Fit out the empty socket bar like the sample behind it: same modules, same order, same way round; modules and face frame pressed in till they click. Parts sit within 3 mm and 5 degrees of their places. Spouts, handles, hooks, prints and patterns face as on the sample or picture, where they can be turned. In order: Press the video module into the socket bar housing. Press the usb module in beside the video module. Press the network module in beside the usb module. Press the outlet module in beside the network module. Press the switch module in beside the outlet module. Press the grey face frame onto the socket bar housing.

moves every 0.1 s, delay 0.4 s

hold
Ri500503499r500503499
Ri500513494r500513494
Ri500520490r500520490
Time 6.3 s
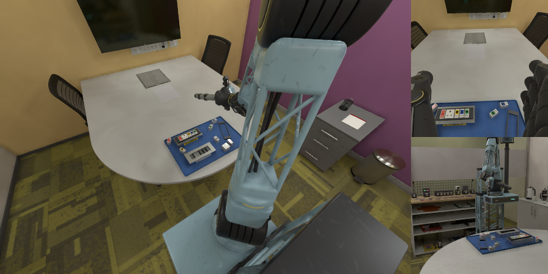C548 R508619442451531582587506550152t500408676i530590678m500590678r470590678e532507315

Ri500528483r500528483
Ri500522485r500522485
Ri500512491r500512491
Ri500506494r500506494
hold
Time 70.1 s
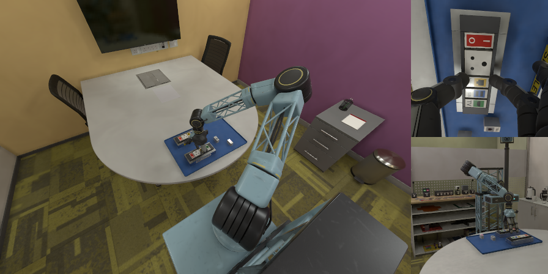C548 R489709411501600501445500583032t500470676i530596676m500526679r470596675e582578386

R502463497504500501500t500495500m500505500
R501461497506500502500t500499500
R501461496508500503500m500499500
R501465496509500503500m500499500
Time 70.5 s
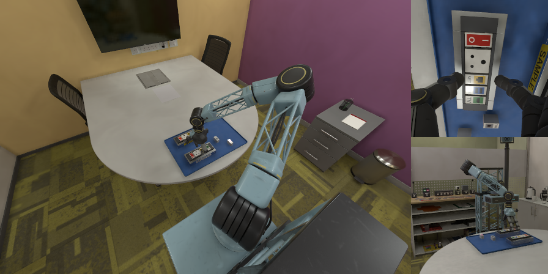C548 R489706411500600501445499583051t500462676i530618663m500536678r470619662e583576384

R501475496509500502500r500502498
R501486496508500502500
R501494496507500502500
R501498497505500502500
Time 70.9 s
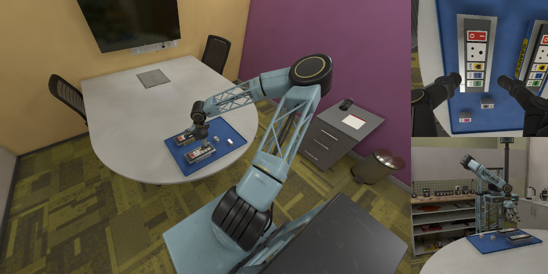C548 R490689410497599511445489583061t500457676i530624657m500541678r470623658e586563374

R500500498
R500500500501500501500
R500500500
hold
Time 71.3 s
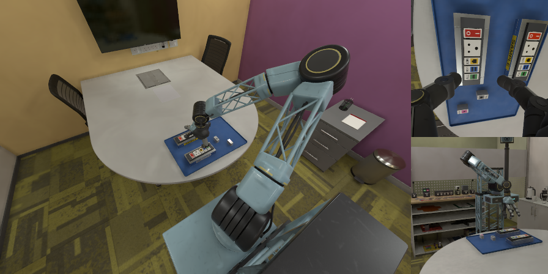C548 R490683408494597522446478581060t500457676i530624657m500541678r470623659e587555366

hold
hold
hold
hold
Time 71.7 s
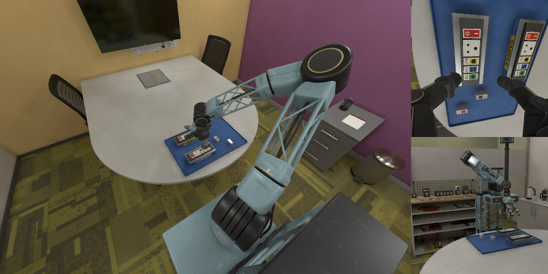C548 R490683408493597524446476581060t500457676i530624657m500541678r470623659e588554365

hold
hold
hold
hold
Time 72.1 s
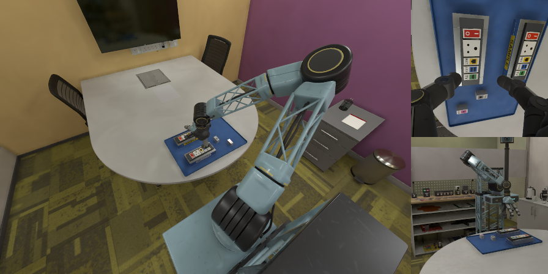C548 R490683408493597524446476581060t500457676i530624657m500541678r470623659e588554365

hold
hold
hold
hold
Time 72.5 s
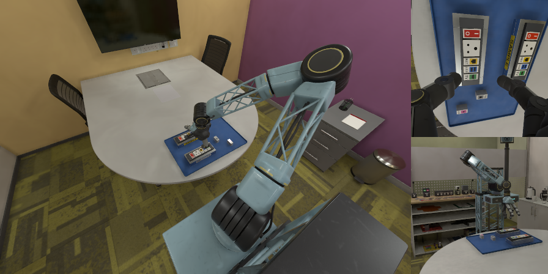C548 R490683408493597524446476581060t500457676i530624657m500541678r470623659e588554365

done
